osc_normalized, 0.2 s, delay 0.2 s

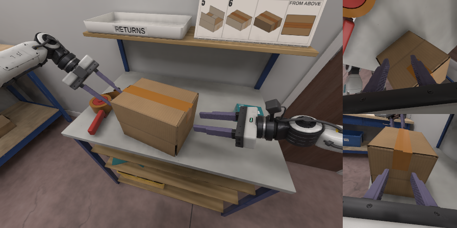R 458 -82 947, 37 86 -34, 92 -40 0, 56. L 581 270 944, -3 -64 -77, 66 -59 46, 56. Base. Head 3 46. Camera 151 4 1295, 70 4 -72, 5 -100 0

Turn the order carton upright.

[0.000, 0.000, 0.000, 0.000, 0.000, 0.000, 0.12, 0.011, -0.036, 0.010, -0.071, 0.036, 0.076, 0.13, 0.000, 0.000, 0.000, 0.000, 0.000]
